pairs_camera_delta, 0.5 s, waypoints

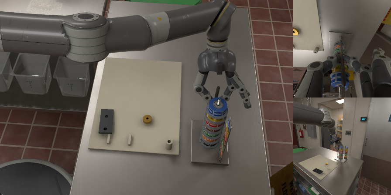R 215 4 1248, 6 85 52, 100 -5 -4, 5, tips 0 -15 175, 30 102 174, 0 13 178, -30 95 177. Base. Camera 1137, 1 -62 -78

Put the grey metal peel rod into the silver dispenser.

position x=+0 y=+0 z=+0 rotation rx=+0.1 ry=+0.0 rz=+0.0 grip=+84 thumb thumb_x=+0 thumb_y=-53 thumb_z=+8 index index_x=+0 index_y=+16 index_z=-11 middle middle_x=+0 middle_y=+51 middle_z=+7 ring ring_x=+0 ring_y=+18 ring_z=-10 | base forward=+0 left=+0 turn_left=+0.0
